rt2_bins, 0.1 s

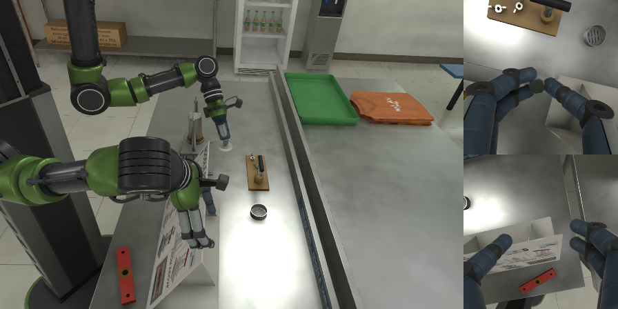R 578 71 342, 30 18 -94, 50 -87 0, 67, tips 0 -43 145, 12 41 147, -12 42 147. L 333 458 226, 19 18 -97, 72 -69 1, 8, tips 0 11 145, 12 -13 146, -12 -14 146. Base. Camera 833 -235 853, -43 64 -63, 80 59 5

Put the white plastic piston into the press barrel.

0 128 128 128 128 128 128 118 128 128 128 128 128 128 128 128 128 112 135 136 128 128 141 255 128 128 128 128 128 128 128 128 128 128 128 128
